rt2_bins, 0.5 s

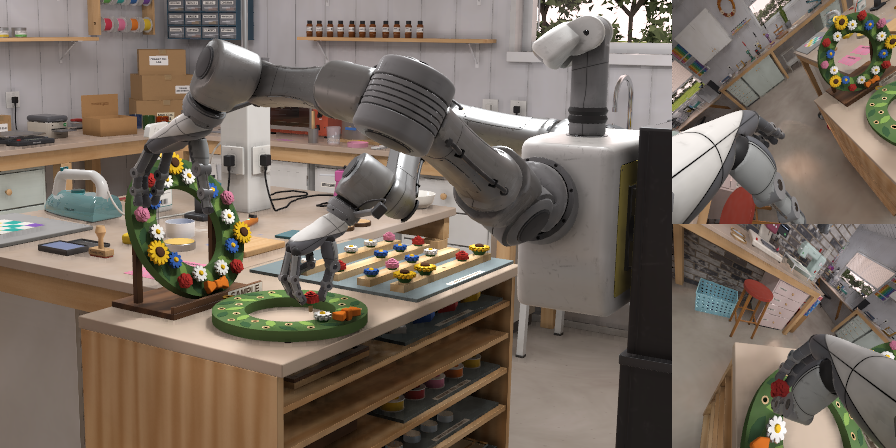R 482 199 944, 0 0 -100, 64 77 0, 21, tips 16 32 134, 26 69 135, 7 69 135, -11 47 60. L 523 498 1152, 0 0 -100, -100 0 0, 104, tips 9 10 133, 25 -112 135, 6 -113 135, -11 -113 131. Base. Camera -546 1704 1421, 53 -82 -19, -84 -54 1

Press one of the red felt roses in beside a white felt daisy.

0 128 128 107 128 128 128 240 128 128 128 128 128 128 128 128 128 128 128 128 128 128 128 128 128 128 0 128 128 128 128 128 128 128 128 128 128 128 128 128 128 128
